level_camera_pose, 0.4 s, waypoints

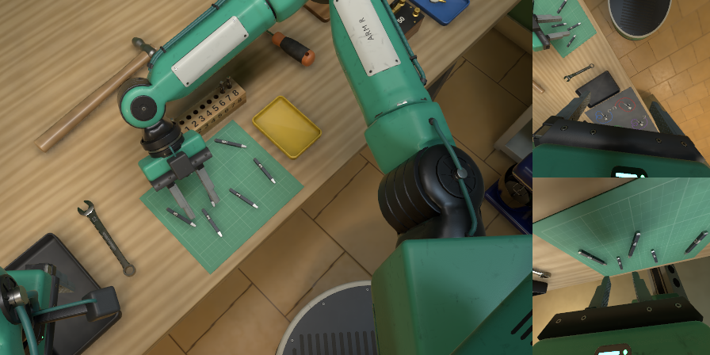R -109 879 302, 41 71 -57, 81 0 58, 40. L -231 619 49, 0 100 0, 5 0 -100, 110. Camera 930, 1 93 37, 100 -1 0
R473720325541571443581500558040 L442655262500600500505500400110

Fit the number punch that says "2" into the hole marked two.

R473722325541571443581500558040
